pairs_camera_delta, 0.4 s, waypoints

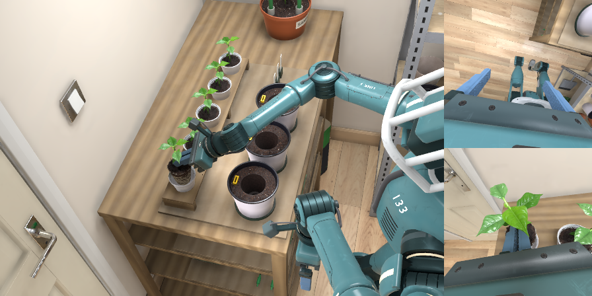R -126 37 1405, -77 31 56, 12 -78 61, 5. L 192 241 1049, 11 62 78, 29 -77 57, 110. Base. Camera 2111, -11 -62 -78

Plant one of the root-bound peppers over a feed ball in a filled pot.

R: position x=+0 y=-27 z=-37 grip=+2 | L: position x=+0 y=+0 z=+0 | base forward=+0 left=+0 turn_left=+0.0
